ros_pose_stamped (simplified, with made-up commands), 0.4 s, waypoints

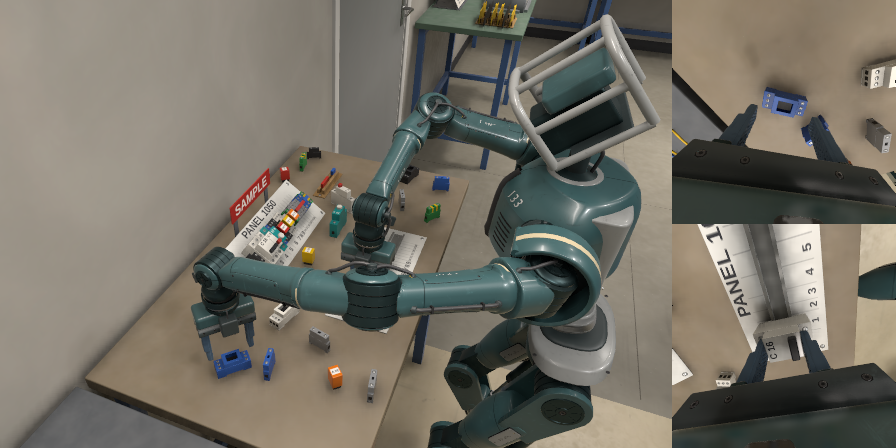R 393 115 70, 0 -1 -100, -100 0 0, 44. L 586 394 76, -1 1 -100, -68 -73 0, 72. Base. Camera 137 962 915, 29 -74 -61, -93 -37 1
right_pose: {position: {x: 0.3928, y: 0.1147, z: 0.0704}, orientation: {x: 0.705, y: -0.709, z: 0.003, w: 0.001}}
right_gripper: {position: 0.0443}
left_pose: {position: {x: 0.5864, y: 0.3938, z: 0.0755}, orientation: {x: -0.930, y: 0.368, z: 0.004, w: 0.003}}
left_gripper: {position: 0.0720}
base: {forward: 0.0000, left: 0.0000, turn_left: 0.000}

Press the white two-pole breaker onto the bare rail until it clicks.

right_pose: {position: {x: 0.3927, y: 0.1147, z: 0.0571}, orientation: {x: 0.706, y: -0.709, z: 0.003, w: 0.001}}
right_gripper: {position: 0.0330}
left_pose: {position: {x: 0.5865, y: 0.3938, z: 0.0753}, orientation: {x: -0.930, y: 0.368, z: 0.004, w: 0.002}}
base: {forward: -0.0001, left: 0.0000, turn_left: 0.000}
